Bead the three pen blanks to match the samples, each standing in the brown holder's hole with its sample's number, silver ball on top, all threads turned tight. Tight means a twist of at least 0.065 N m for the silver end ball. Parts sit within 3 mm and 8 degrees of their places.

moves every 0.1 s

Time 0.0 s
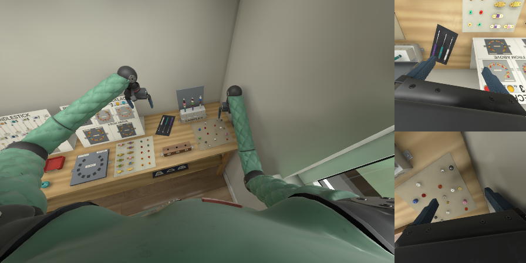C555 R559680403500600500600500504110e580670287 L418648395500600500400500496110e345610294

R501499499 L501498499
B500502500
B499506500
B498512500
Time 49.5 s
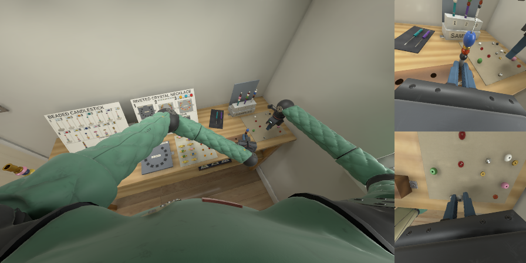C555 R630690386500600500583500556015e672620267 L586692372516533593599500483009e466617343

R456467485e495506504
R455467485
R455467485
R456467485
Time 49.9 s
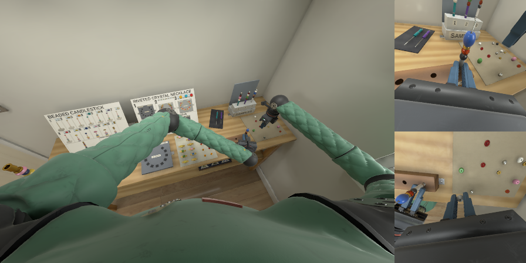C555 R612677380500600500583500556015e671621268 L586691372516533593599500483009e466617343

R455467485
R455469485
R455474485
R458481486
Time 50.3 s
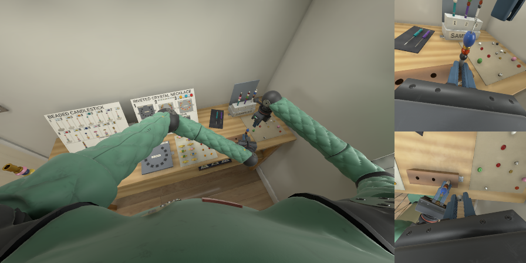C555 R594666374500600500583500556015e668623271 L586691372516533593599500483009e467617343

R465488489
R476495492
R487498495
hold
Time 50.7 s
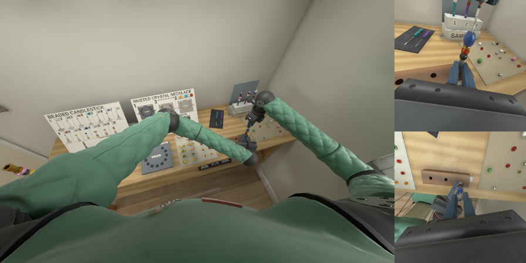C555 R586664371500600500583500556015e665627274 L586691372516533593599500483009e467617343

hold
hold
hold
R499500498
R499502498
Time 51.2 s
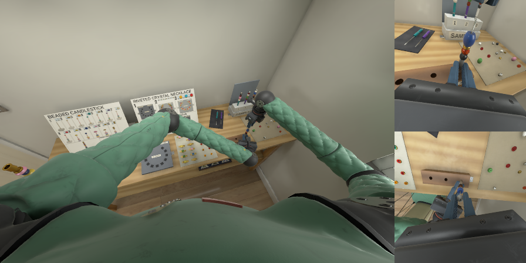C555 R586665371499600500583500556015e664627274 L586691372516533593599500483009e467617343

R500504497
R500504497
R500504498
R499505499
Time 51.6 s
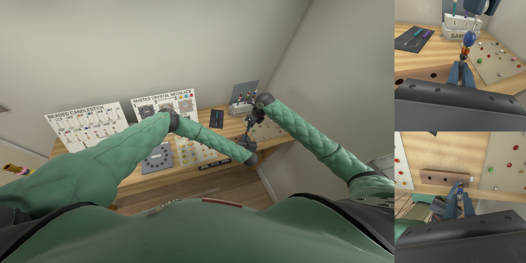C555 R586667371499600500583500556015e665627273 L586691372516533593599500483009e467617343

R499505499
R499505498
R499504499
R499504499
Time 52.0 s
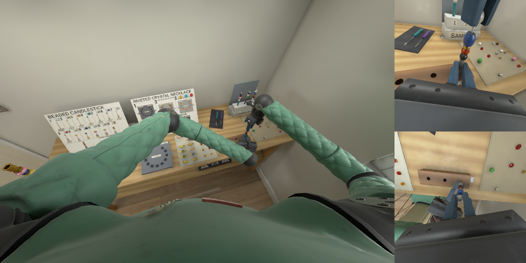C555 R586670371499600500583501556015e664628273 L586691372516533593599500483009e467617343

R499504499
R499505499
R499505499
R499503499
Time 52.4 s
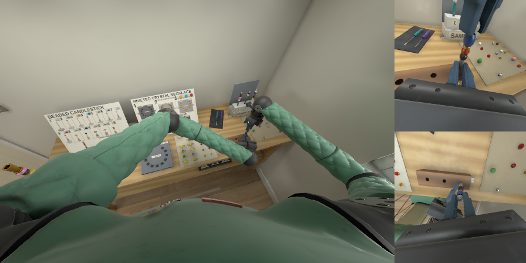C555 R586672371499600500583500556015e664629272 L586691372516533593599500483009e467617343

hold
hold
R499498499500500499511
hold
hold
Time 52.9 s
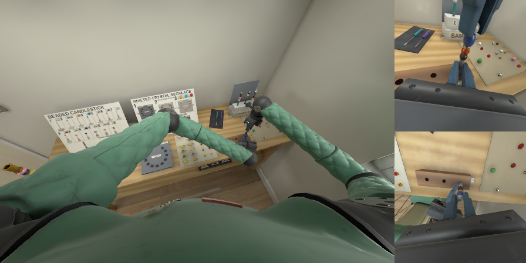C555 R586672371500600500583500556025e664629272 L586691372516533593599500483009e467617343

hold
hold
R500492499
R502481499
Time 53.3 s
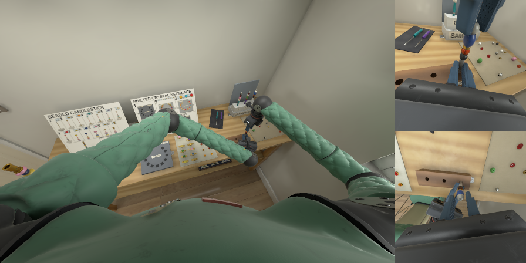C555 R586671371500600500583500556026e664628273 L586691372516533593599500483009e467617343

R510477501
R520482502500500500497
R532496503
R539512504
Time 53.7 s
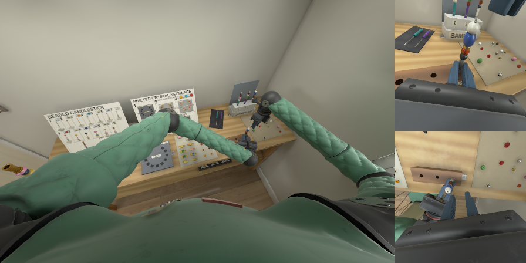C555 R596666372500600500583500556023e669623271 L586691372516533593599500483009e467617343

R541526504
R541534504
R541539504
R540540504
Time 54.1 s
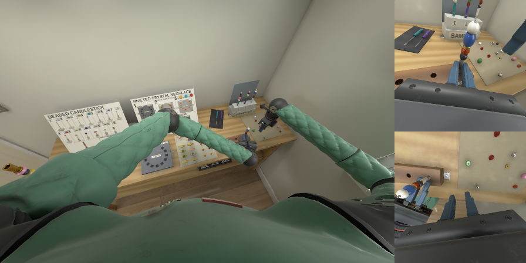C555 R611679374500600499583500556023e673619265 L586691372516533593599500483009e466617343

R537539504e499505491
R535537504
R528531503
R518523501
